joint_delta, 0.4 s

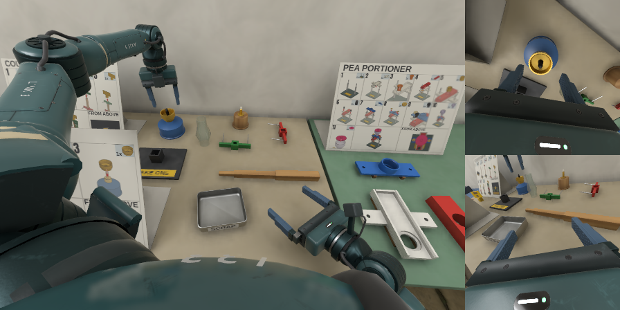R joints 11 26 -46 114 -124 29 -29, 396 59 77, 40 88 -24, 91 -42 0, 110. L joints 97 59 -108 44 -79 84 -151, 505 588 140, -1 0 -100, 71 -71 -1, 72. Torso joints 386. Base. Head 32 46. Camera 98 44 515, 59 37 -72, 53 -84 0

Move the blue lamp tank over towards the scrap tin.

L495495501481501498487500 B500500500 E499500
